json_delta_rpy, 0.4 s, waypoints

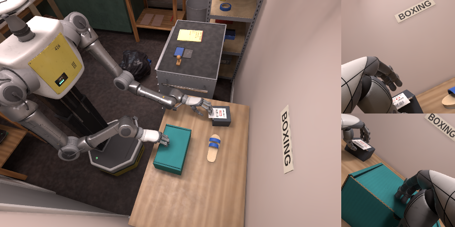R 643 -82 116, 29 6 -96, 94 17 30, 57, tips 13 15 134, 25 89 135, 6 87 134, -11 84 131. L 844 194 100, 73 -14 -67, -69 -9 -72, 53, tips 13 -16 134, 25 -85 136, 7 -85 136, -11 -86 132. Base. Camera 882 -419 1083, -22 47 -85, 94 33 -6

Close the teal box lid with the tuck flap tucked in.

{"right": {"position": {"x": 0.2, "y": -0.6, "z": -4.7}, "rotation": {"roll": 0.1, "pitch": 0.2, "yaw": 0.1}, "grip": 0.53, "thumb": {"thumb_x": 0.2, "thumb_y": 0.1, "thumb_z": 0.0}, "index": {"index_x": -0.3, "index_y": -0.6, "index_z": 0.0}, "middle": {"middle_x": 0.0, "middle_y": -2.6, "middle_z": -0.1}, "ring": {"ring_x": 0.0, "ring_y": -0.3, "ring_z": 0.0}}, "left": {"position": {"x": 22.0, "y": 25.4, "z": -12.4}, "rotation": {"roll": -3.4, "pitch": 2.5, "yaw": 5.4}, "grip": 0.50, "thumb": {"thumb_x": 0.0, "thumb_y": -1.2, "thumb_z": 0.0}, "index": {"index_x": 0.0, "index_y": -0.2, "index_z": 0.0}, "middle": {"middle_x": 0.0, "middle_y": 0.2, "middle_z": 0.0}, "ring": {"ring_x": 0.0, "ring_y": 0.2, "ring_z": 0.0}}}
